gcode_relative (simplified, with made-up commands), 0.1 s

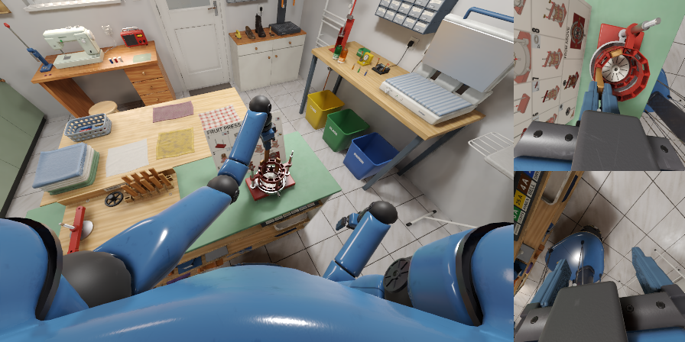R 300 -400 950, 0 0 -100, -34 -94 0, 94. L 641 -42 1108, 6 -16 -99, -91 -41 1, 9. Base. Camera 102 0 1704, 56 1 -83, 1 -100 0

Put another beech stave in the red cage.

T2 G91 G1 X-0.4 Y0.1 Z-14.8 A0.0 B0.0 C0.0 S0.0
